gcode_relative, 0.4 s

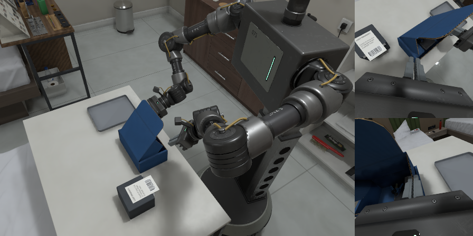R 555 -171 120, 92 20 -34, 20 -98 -4, 2. L 468 56 186, 52 -38 -76, -59 -81 0, 5. Base. Camera 680 673 1014, -24 -65 -72, -95 30 5

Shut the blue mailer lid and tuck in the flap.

T1 G91 G1 X0.0 Y0.0 Z0.0 A0.0 B0.0 C0.0 S0.0
T2 G91 G1 X40.5 Y-35.1 Z58.2 A-2.5 B-3.2 C-12.2 S0.0
